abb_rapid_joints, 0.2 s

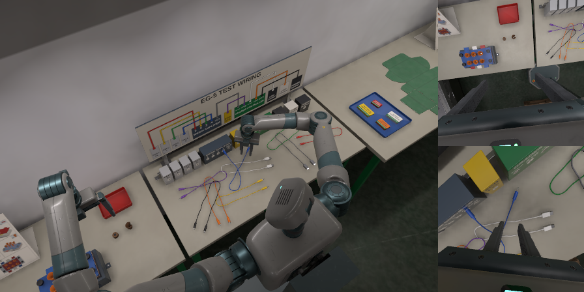R joints 78 41 -87 99 80 -87 102, 617 -228 93, 0 0 -100, -69 -72 0, 37. L joints 0 125 18 91 126 -104 11, 428 551 542, 0 0 -100, 0 -100 0, 128. Torso joints 786. Base. Camera -135 355 1513, 50 -28 -82, -53 -85 -4
T_ROB_R: MoveAbsJ [77.6,41.0,-86.7,99.0,79.5,-86.5,101.6], vmax, fine, tool0;
T_ROB_R: g_MoveTo 37.5;
T_ROB_L: MoveAbsJ [0.0,124.7,17.6,90.9,126.3,-103.7,11.0], vmax, fine, tool0;
T_ROB_L: g_MoveTo 128.0;
Set_torso [786.3];
Set_base [0.0,0.0,0.0];

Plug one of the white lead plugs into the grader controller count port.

T_ROB_R: MoveAbsJ [75.4,49.2,-84.8,104.3,79.4,-86.6,128.6], vmax, fine, tool0;
T_ROB_R: g_MoveTo 42.5;
T_ROB_L: MoveAbsJ [0.0,124.7,17.5,91.0,126.2,-103.7,11.1], vmax, fine, tool0;
Set_base [0.0,0.1,0.0];
